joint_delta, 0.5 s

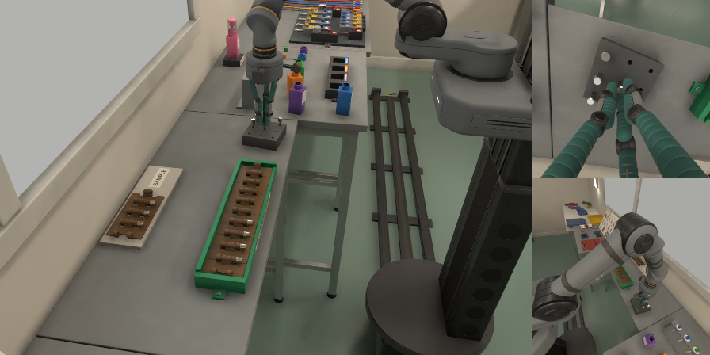R joints 4 -3 47 103 -9 35 -66, 596 -16 65, 0 0 -100, -84 55 0, 10. Torso joints 848. Base. Camera 380 1144 721, 14 -79 -59, -98 -18 0

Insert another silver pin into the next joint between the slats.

R502497460502489544488490
